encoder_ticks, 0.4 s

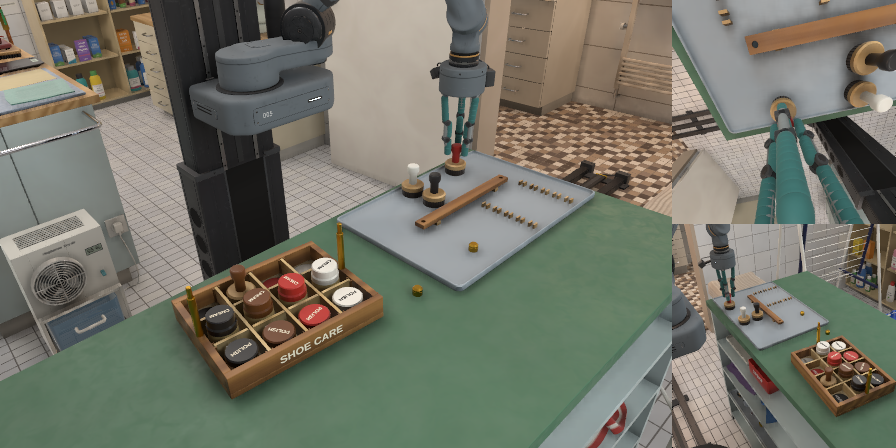R joints -79 46 38 112 -9 35 -8, 382 347 73, -1 0 -100, 53 -85 0, 30. Torso joints 821. Base. Camera 1102 -609 602, -66 53 -53, 65 76 -5
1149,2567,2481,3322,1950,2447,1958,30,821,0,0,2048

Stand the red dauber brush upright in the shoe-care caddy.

1153,2563,2462,3325,1945,2464,1954,22,821,0,0,2048
